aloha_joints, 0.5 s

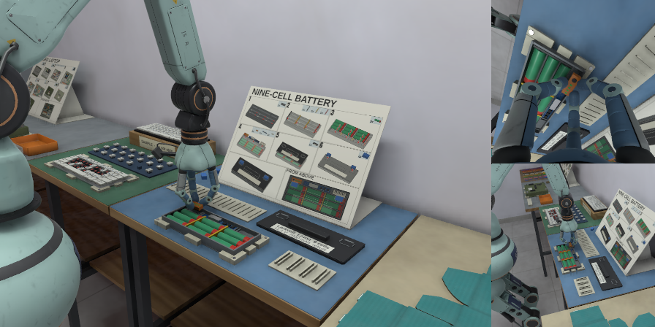R joints 1 30 126 3 16 -9, 371 -7 40, 1 1 -100, 100 7 1, 15, tips 0 -18 147, 12 9 145, -11 9 145. Torso joints 274. Base. Camera -168 -658 442, 69 63 -34, 68 -73 2
[0.026, 0.522, 2.192, 0.060, 0.278, -0.157, 0.11, 0.000, -0.018, 0.147, 0.012, 0.009, 0.145, -0.011, 0.009, 0.145, 0.274, 0.000, 0.000, 0.000]

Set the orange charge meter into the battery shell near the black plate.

[0.025, 0.533, 2.188, 0.062, 0.271, -0.164, 0.01, 0.000, -0.012, 0.145, 0.010, 0.006, 0.144, -0.010, 0.006, 0.143, 0.274, 0.000, 0.000, 0.000]
